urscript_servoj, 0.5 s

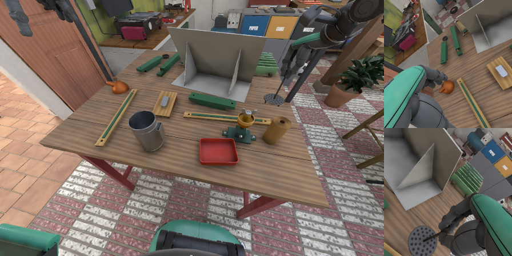R joints 106 54 -83 89 -104 68 -151, 634 -244 192, 0 1 -100, 99 15 0, 3, tips 15 37 124, 24 54 126, 6 55 125, -10 41 56, -22 41 51. L joints 97 71 -38 103 81 -105 25, 467 371 365, 0 0 -100, -100 0 0, 96, tips 15 12 123, 21 -106 124, 4 -106 125, -13 -107 122, -28 -104 102. Torso joints 202. Base. Head 9 40. Camera 159 12 425, 63 11 -77, 15 -99 -3
servoj([1.8454, 0.9381, -1.4494, 1.5556, -1.8152, 1.1941, -2.6310]) # right
rq_move(248) # right
set_thumb([0.015, 0.037, 0.124]) # right
set_index([0.024, 0.054, 0.126]) # right
set_middle([0.006, 0.055, 0.125]) # right
set_ring([-0.010, 0.041, 0.056]) # right
set_little([-0.022, 0.041, 0.051]) # right
servoj([1.6880, 1.2452, -0.6629, 1.7947, 1.4131, -1.8393, 0.4311]) # left
rq_move(0) # left
set_thumb([0.015, 0.012, 0.123]) # left
set_index([0.021, -0.106, 0.124]) # left
set_middle([0.004, -0.106, 0.125]) # left
set_ring([-0.013, -0.107, 0.122]) # left
set_little([-0.028, -0.104, 0.102]) # left
set_torso([0.202])
set_base([0.000, 0.000, 0.0000])
set_head([0.1505, 0.7008])

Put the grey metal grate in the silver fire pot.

servoj([1.9520, 0.7528, -1.4171, 1.5518, -1.7594, 1.2594, -2.6189]) # right
rq_move(255) # right
set_thumb([0.017, 0.050, 0.120]) # right
set_index([0.022, 0.047, 0.123]) # right
set_middle([0.006, 0.049, 0.123]) # right
set_ring([-0.010, 0.043, 0.055]) # right
set_little([-0.021, 0.041, 0.051]) # right
servoj([1.6894, 1.2456, -0.6617, 1.7947, 1.4140, -1.8407, 0.4310]) # left
set_base([0.000, 0.000, 0.0001])
set_head([0.1501, 0.6984])
